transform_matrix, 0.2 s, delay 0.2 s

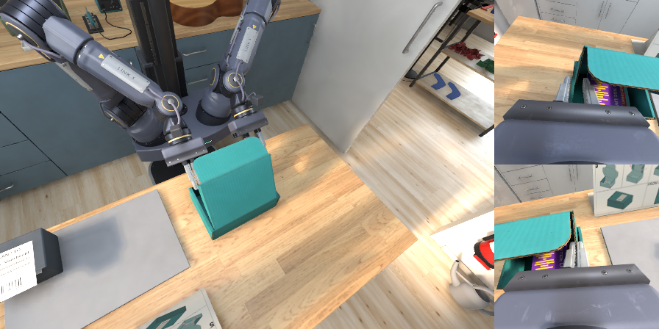R 490 -106 152, 83 -1 -56, -5 -100 -4, 2. L 477 106 157, 82 4 -58, 7 -100 4, 24. Base. Camera 799 -191 714, -45 35 -82, 50 86 10
right matrix: 0.561 -0.047 0.826 0.490 -0.061 -0.998 -0.015 -0.106 0.825 -0.042 -0.563 0.152; gripper: 0.002
left matrix: 0.574 0.070 0.816 0.477 0.071 -0.997 0.036 0.106 0.816 0.037 -0.577 0.157; gripper: 0.024
base: 0.000 0.000 0.000

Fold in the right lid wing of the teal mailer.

right matrix: 0.557 -0.047 0.829 0.490 -0.062 -0.998 -0.015 -0.105 0.828 -0.043 -0.559 0.152; gripper: 0.000
left matrix: 0.710 -0.041 0.703 0.469 0.030 -0.996 -0.089 0.163 0.704 0.084 -0.706 0.175; gripper: 0.064
